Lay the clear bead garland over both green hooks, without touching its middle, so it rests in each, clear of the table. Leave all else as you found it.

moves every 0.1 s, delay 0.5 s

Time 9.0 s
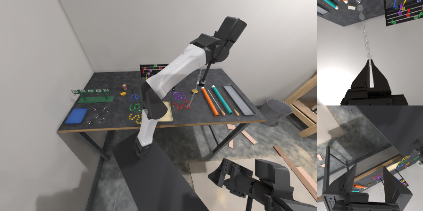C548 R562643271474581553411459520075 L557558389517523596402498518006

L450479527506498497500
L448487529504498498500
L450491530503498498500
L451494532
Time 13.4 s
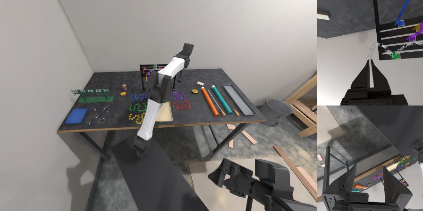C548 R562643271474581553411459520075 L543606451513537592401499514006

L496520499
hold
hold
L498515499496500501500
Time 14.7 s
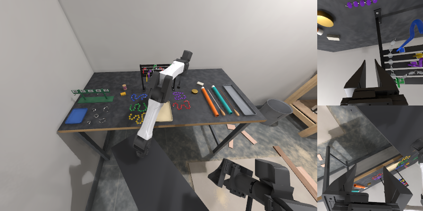C548 R562643271474581553411459520075 L543621447514553584401500516026

L510484457495499501500
L508476456497499500500
L504473453497498499500
L501474452496497500500
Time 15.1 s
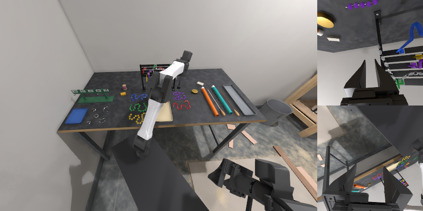C548 R562643271474581553411459520075 L544623445514555583401500516026

L500477451496497501500
L500482452495497501500
L499487459
L498490470497499501500
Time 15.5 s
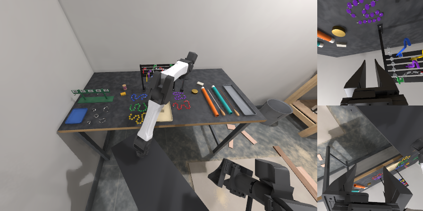C548 R562643271474581553411459520075 L547621432512561579401499515026

L497493482
hold
hold
L497494495
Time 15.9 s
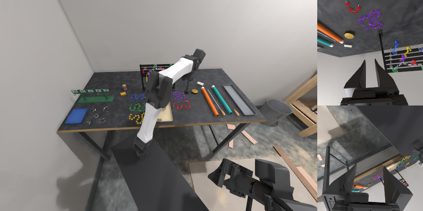C548 R562643271474581553411459520075 L549613414510565575401500512026

hold
hold
hold
hold
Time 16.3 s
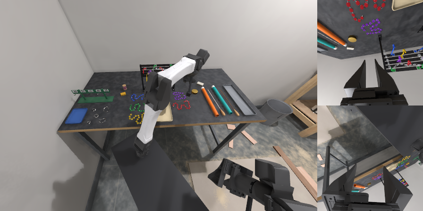C548 R562643271474581553411459520075 L549612407509567573401500512026

hold
hold
hold
hold
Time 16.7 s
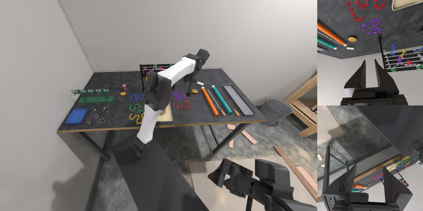C548 R562643271474581553411459520075 L549612407509567573401500512026

hold
hold
hold
hold
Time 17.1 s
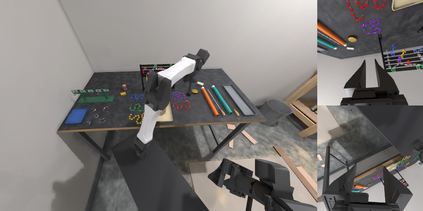C548 R562643271474581553411459520075 L549612407509567573401500512026

hold
hold
hold
hold
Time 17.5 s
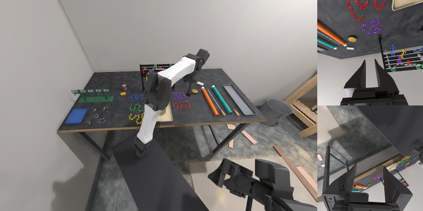C548 R562643271474581553411459520075 L549612407509567573401500512026

hold
hold
hold
hold
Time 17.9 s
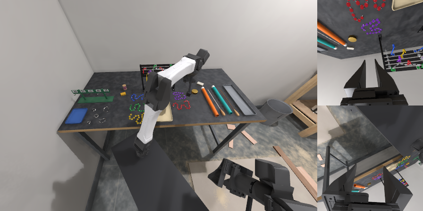C548 R562643271474581553411459520075 L549612407509567573401500512026

hold
hold
hold
hold
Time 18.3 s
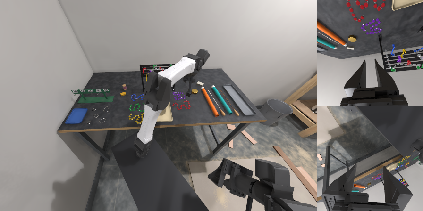C548 R562643271474581553411459520075 L549612407509567573401500512026

done
